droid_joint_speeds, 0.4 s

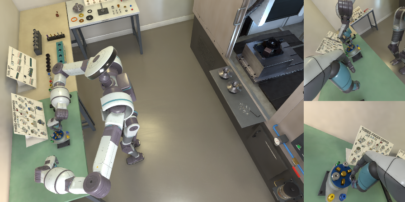R joints 73 32 -88 124 33 -104 106, 534 -7 156, 0 1 -100, 94 -35 -1, 6, tips 15 38 153, 28 74 155, 9 55 87. L joints 110 70 -122 106 126 -51 -70, 542 327 194, 1 0 -100, -6 100 0, 19, tips 22 -31 153, 23 -85 155, 9 -55 93. Torso joints 570. Base. Camera -76 993 1805, -11 -52 -84, -96 28 -5

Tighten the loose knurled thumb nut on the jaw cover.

[0.00, 0.00, 0.00, 0.00, 0.00, 0.00, 0.00, 0.90, -0.003, -0.031, 0.003, -0.008, 0.030, 0.004, 0.000, 0.000, 0.000, 0.00, 0.00, 0.00, 0.00, 0.00, 0.00, 0.00, 0.84, 0.000, 0.000, 0.000, 0.000, 0.000, 0.000, 0.000, 0.000, 0.000, 0.000, 0.000, 0.000, 0.000]
